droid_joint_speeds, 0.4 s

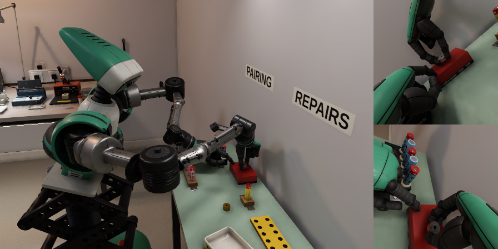R joints 112 42 -90 86 104 -59 -21, 621 -94 853, 0 -3 -100, 47 88 -3, 15, tips 15 30 124, 24 59 125, 6 62 125, -10 42 57, -22 42 51. L joints 114 21 -107 120 27 -88 107, 533 -42 815, 41 -3 -91, -91 3 -41, 0, tips 33 -78 95, 29 -110 121, 5 -40 64, -10 -38 59, -22 -38 54. Torso joints 116. Base. Camera 368 -998 1402, 5 92 -39, 100 -5 -1

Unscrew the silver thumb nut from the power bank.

[-0.19, -0.59, 0.36, -1.09, 0.54, -1.13, -2.04, 0.99, -0.002, 0.000, 0.000, 0.000, 0.000, 0.000, 0.000, 0.000, 0.000, -0.002, 0.004, -0.003, 0.000, 0.000, 0.000, 0.00, 0.00, 0.00, 0.00, 0.00, -0.01, 0.00, 1.00, 0.000, 0.000, 0.000, 0.000, 0.000, 0.000, 0.000, 0.000, 0.000, 0.000, 0.000, 0.000, 0.000, 0.000, 0.000, 0.000, 0.000, 0.000, 0.000]
